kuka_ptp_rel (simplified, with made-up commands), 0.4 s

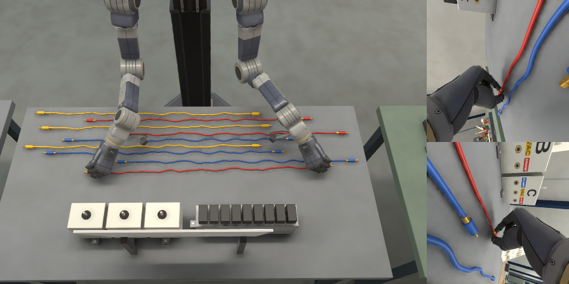R joints 11 16 -16 87 -40 -62 -6, 556 -337 19, 5 -73 -68, 100 4 4, 1, tips 15 35 124, 16 58 126, 6 44 70, -10 40 62, -21 39 56. L joints 16 18 6 84 -26 -48 -30, 538 484 19, 2 73 -68, -100 -1 -4, 1, tips 15 -36 124, 16 -59 126, 6 -44 71, -10 -40 63, -21 -39 56. Torso joints 607. Base. Camera 1076 81 1202, -47 1 -88, 1 100 0

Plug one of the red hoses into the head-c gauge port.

R: PTP_REL {A1 0.70, A2 -0.14, A3 -0.18, A4 0.55, A5 -2.90, A6 0.61, A7 -1.37}
R: GRIP(0.1)
R: SET_middle({middle_x 0.0, middle_y 0.1, middle_z -2.6})
R: SET_ring({ring_x 0.1, ring_y 0.9, ring_z -1.6})
R: SET_little({little_x -0.5, little_y 0.8, little_z -1.5})
L: PTP_REL {A1 -2.56, A2 -1.43, A3 -1.16, A4 2.09, A5 -6.36, A6 -0.74, A7 3.76}
L: GRIP(0.5)
L: SET_middle({middle_x 0.0, middle_y -0.2, middle_z -2.7})
L: SET_ring({ring_x 0.1, ring_y 0.1, ring_z -2.7})
L: SET_little({little_x -0.1, little_y -1.0, little_z -0.8})
